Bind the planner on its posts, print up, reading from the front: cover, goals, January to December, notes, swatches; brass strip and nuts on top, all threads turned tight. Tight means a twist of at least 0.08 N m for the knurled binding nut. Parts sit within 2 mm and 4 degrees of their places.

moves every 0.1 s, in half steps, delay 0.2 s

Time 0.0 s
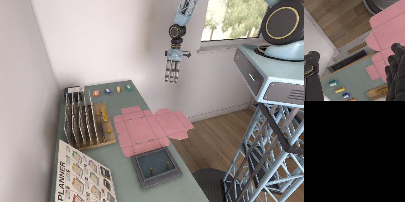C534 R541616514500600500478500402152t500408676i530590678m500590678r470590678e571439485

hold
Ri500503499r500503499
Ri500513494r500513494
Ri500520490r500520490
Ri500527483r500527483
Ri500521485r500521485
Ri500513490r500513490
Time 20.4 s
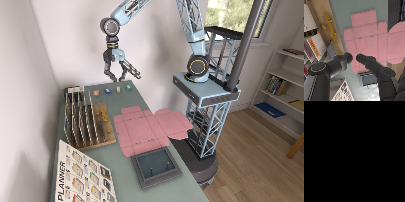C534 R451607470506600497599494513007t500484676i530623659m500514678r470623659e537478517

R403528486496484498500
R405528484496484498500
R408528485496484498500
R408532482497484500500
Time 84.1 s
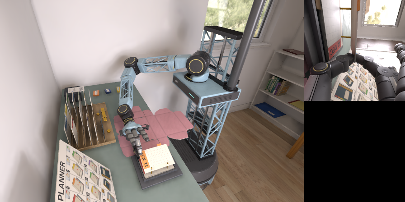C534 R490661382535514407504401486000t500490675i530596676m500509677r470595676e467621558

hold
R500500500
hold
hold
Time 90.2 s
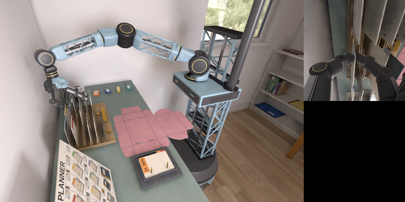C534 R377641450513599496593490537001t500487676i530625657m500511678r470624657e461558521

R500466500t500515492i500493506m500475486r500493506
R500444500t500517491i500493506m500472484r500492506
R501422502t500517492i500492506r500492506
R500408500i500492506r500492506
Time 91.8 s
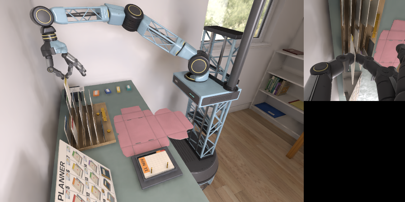C534 R387595453512599496593490536000t500489675i530599675m500509677r470595676e472533524

R566496448481494487500t500507497i500498501m500486494e504502534
R583492438477494485500t500505498i500498501m500489495e505502541
R585492437475492486500t500504498m500491496e504504539
R584494435474492484500t500503499i500500499m500493497r500502499
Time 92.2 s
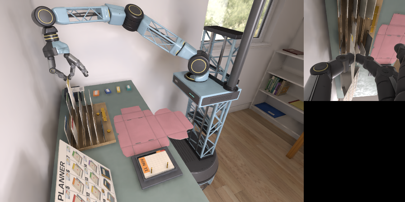C534 R394595448517598489591488539000t500489675i530596676m500509678r470594676e472533527

R585494434474492484500t500503499i500504498m500494498r500505498
R585494434473492483500t500502499i500508496m500495498r500508497
R585494434473492483500i500509495m500496498r500509496
R584496435473492483500i500509495r500508495
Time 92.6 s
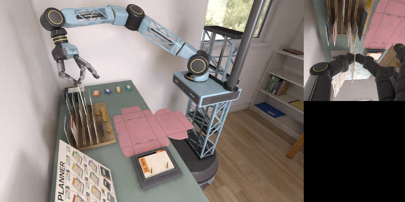C534 R414594432529592472587487547000t500488675i530597675m500510678r470597675e473534536

R584496435474492484500t500502500i500508496r500507495
R584496435474492484500i500507496m500497499r500507496e485540520
R584496435474494484500i500505497r500506497
R584496435473494483500i500504497r500504498
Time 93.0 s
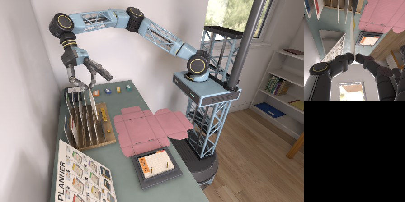C534 R433593417541582459583487555000t500487676i530608669m500510678r470607669e471540541

R585496434473492483500i500503498r500502498
R584498432474492484500r500503497
R583500433474492484500
R584502435474492484500t500502499i500501499r500502499
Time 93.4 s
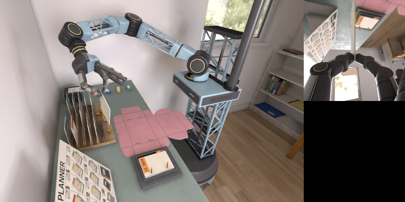C534 R451592403552568448578488561000t500487676i530613666m500510678r470613667e468549542

R584510435473492483500i500501499
R585518434474494484500
R582530436476494483500i500501499
R577546440477494485500r500501499
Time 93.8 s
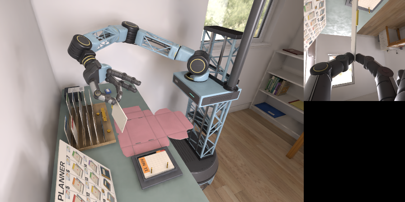C534 R466592391560554441574491567000t500488676i530614665m500510678r470616664e464559540

R568558444478494486500
R556556455483496490500
R544546466487496492500i500501500m500497499r500499500
R526526481492498496500
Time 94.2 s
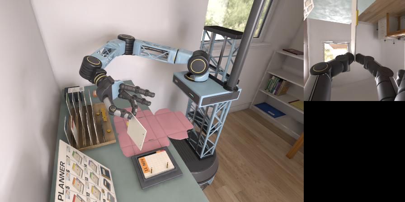C534 R483601378568537437570494572000t500487676i530614665m500510678r470616664e458578535

R510510493496500498500
hold
hold
R500500500t500504498i500500499m500494498r500501499e500506500
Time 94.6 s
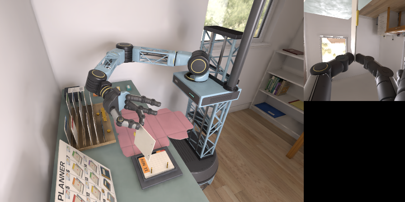C534 R489607373570531436568497573000t500487676i530616664m500510678r470615665e457588532

Rt500510495i500499500m500485493r500499501e500522503
R500508503504504492500t500517492i500495503m500475487r500496503
R500516503509506486500t500520490i500492505m500470483r500494504e500530507
R501524504514510478500i500492505r500492505
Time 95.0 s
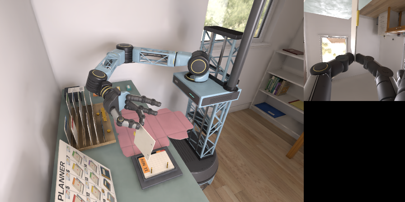C534 R489607373570531436568497573000t500488675i530615665m500509678r470615664e457590532

R501528504517512473500i500492505r500492505
R500528507518514470500i500492504r500492505
R500530507518514470500i500492504r500492504
R500530507518512470500i500493504r500492504
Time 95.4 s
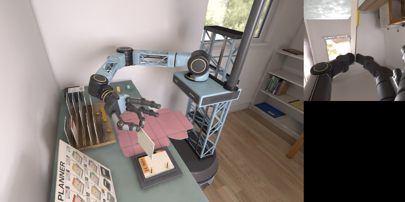C534 R489611374570526434571479567000t500489675i530606670m500509678r470607670e457595534

R501530504519512472500r500493503
R501530504519512472500i500496502
R500530507517514473500
R501532509519514472500
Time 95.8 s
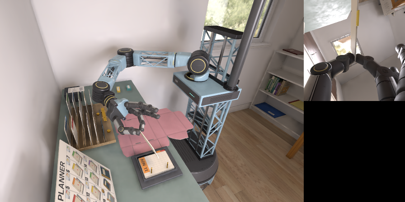C534 R489618375568520430570455555000t500489675i530598675m500509678r470597675e458598538

R502534506518514470500
R502536506518514470500
R501536509518512470500
R501538509519512472500
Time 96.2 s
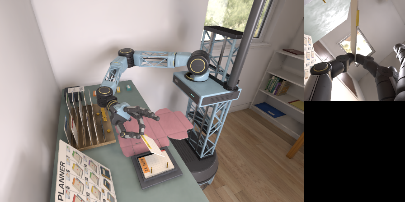C534 R489625376565516425563434540000t500489675i530595676m500509678r470595675e459601542

R500540507517514473500
R501542509517514473500
R501542509519512472500
R501544509518512470500
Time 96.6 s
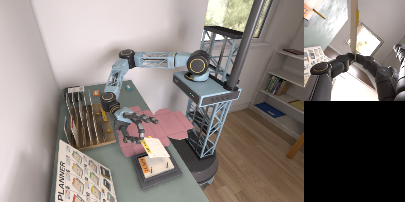C534 R489634378559512420548415523000t500489675i530595676m500509678r470595675e461605547

R503544508518514470500
R503542508519514472500
R501544509519514472500
R501544509519512472500e504504512
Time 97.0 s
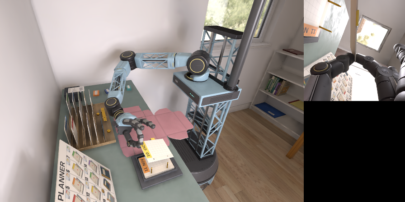C534 R490643379554510416529404507000t500489675i530595676m500509678r470595675e462608549

R501542509517512473500e503504508
R502536506515510477500e503504508
R502526506512508482500e503504508
R501514504e502502506
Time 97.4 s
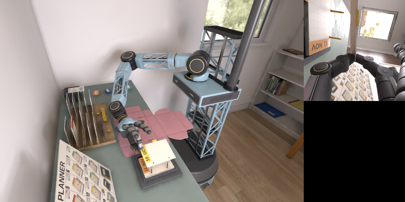C534 R490652381548511413508401492000t500489675i530595676m500509678r470595675e463610552

R500504500503502498500e500498500
Re499496498
R500498500500500500500
R500500500
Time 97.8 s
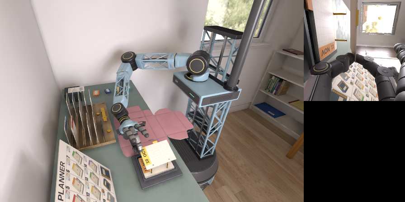C534 R490655382546512412502401487000t500489675i530595676m500509678r470595675e463610552

R500504500498504501500
R500510500498506501500
R498510501497506500500
R498508501
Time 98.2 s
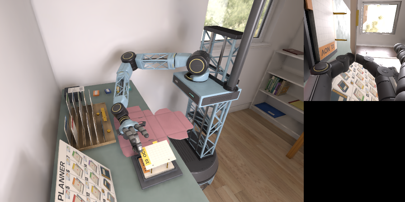C534 R490655382545512412502401488000t500489675i530595676m500509678r470595675e463611553

R498504501500502500500
hold
hold
R500502500
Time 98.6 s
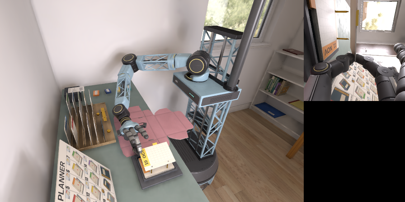C534 R489657382543511410502401489000t500489675i530595676m500509678r470595675e465615554

R501506502
R501508502
R500510500
R499514498
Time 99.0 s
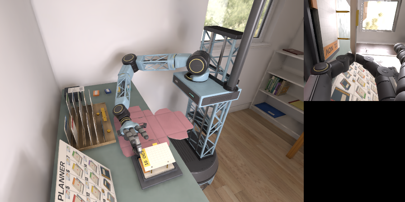C534 R489658382542511410502401488000t500489675i530595676m500509678r470595675e465615554

R502516499
R502512499503500500500
R502508499507500503500
R502506499510500503500
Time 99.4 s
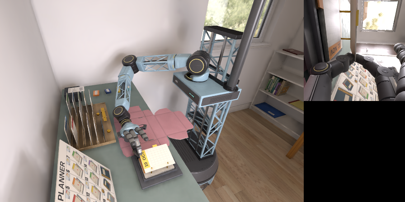C534 R489661382543511410502401488000t500489675i530595676m500509678r470595675e465617554

R502504499510500503500
hold
hold
hold
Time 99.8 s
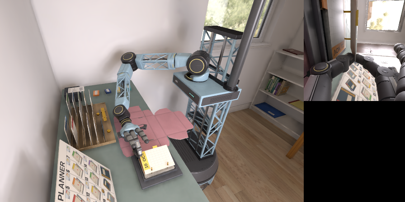C534 R490662381542518411504402482000t500489675i530595676m500509678r470595675e463611552

hold
Rt500510496m500485493
R499498498t500499500m500499500
R496496498m500501500
R489494495
